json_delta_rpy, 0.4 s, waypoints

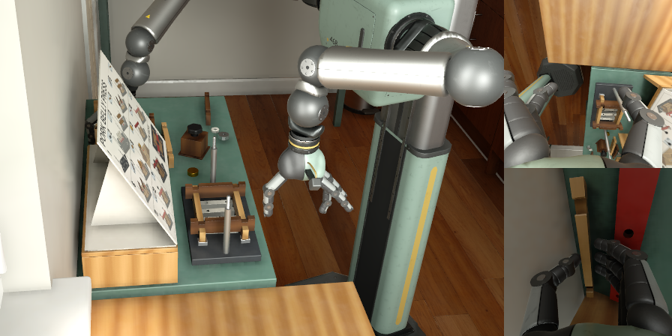R 649 -376 36, 43 -11 -90, -86 24 -45, 20, tips 0 -20 145, 23 18 146, 0 18 147, -23 17 146. L 413 308 223, 0 0 -100, 96 -27 0, 96, tips 0 58 145, 23 -102 129, 0 -56 147, -23 -102 129. Base. Camera 1033 1304 1078, -38 -74 -55, -91 42 6

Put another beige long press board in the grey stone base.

{"right": {"position": {"x": -0.3, "y": -0.2, "z": -4.0}, "rotation": {"roll": 0.4, "pitch": 2.1, "yaw": 0.0}, "grip": 0.10, "thumb": {"thumb_x": 0.0, "thumb_y": 5.0, "thumb_z": 0.0}, "index": {"index_x": 0.0, "index_y": -5.0, "index_z": 0.0}, "middle": {"middle_x": 0.0, "middle_y": -5.0, "middle_z": 0.0}, "ring": {"ring_x": 0.0, "ring_y": 0.3, "ring_z": 0.1}}, "left": {"position": {"x": 0.1, "y": -0.1, "z": 0.0}, "grip": 0.77, "thumb": {"thumb_x": 0.0, "thumb_y": 0.5, "thumb_z": 0.2}, "index": {"index_x": 0.0, "index_y": -0.1, "index_z": -0.1}, "middle": {"middle_x": 0.0, "middle_y": -0.3, "middle_z": 0.0}, "ring": {"ring_x": 0.0, "ring_y": -0.1, "ring_z": -0.1}}}
